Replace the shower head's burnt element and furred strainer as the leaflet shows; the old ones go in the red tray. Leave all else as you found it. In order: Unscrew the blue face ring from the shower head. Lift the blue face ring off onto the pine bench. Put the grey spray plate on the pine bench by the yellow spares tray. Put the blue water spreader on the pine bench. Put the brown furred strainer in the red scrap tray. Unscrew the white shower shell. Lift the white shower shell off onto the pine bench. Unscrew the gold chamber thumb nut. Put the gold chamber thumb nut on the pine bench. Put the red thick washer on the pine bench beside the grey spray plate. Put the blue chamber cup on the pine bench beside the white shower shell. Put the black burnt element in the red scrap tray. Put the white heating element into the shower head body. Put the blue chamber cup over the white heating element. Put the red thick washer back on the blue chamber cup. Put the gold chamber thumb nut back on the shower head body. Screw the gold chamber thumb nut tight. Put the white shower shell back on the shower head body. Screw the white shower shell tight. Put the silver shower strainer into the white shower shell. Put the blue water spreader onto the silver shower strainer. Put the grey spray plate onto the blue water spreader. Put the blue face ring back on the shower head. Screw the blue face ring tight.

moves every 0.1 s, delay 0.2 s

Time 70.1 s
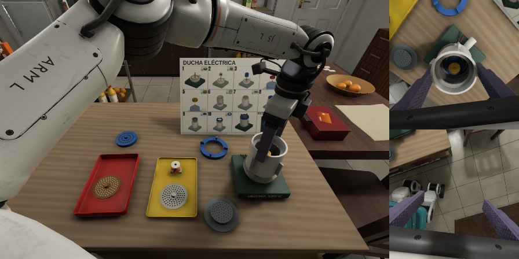C541 R597528243500600500589500455128e595478170 L550589335500600500564500577092e480507313 E527541

L488470506500508500500
L474482513500516500500
L459497520500523500500
L449508525500527500500
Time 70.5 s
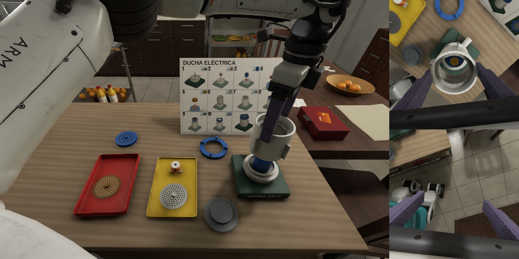C541 R597528243500600500589500455128e595479171 L548572337500600500568500573092e478500311 E527541

L446515526499528500500
L446519525499528501500e455507514
L447522525500529501500
L449523525501529500500
